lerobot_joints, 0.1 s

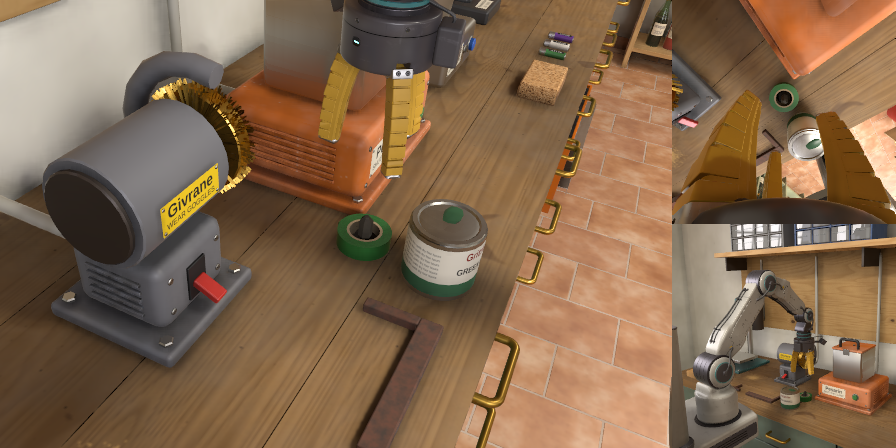R joints 4 34 96 50 -163, 502 -33 129, 0 0 -100, -36 -93 0, 73. Torso joints 541. Camera 323 499 460, 30 -73 -61, -90 -43 7
{"j1.pos": 4.3, "j2.pos": 34.4, "j3.pos": 95.5, "j4.pos": 50.2, "j5.pos": -163.4, "grip.pos": 72, "t1.pos": 540.7}

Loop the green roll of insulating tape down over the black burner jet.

{"done": true}
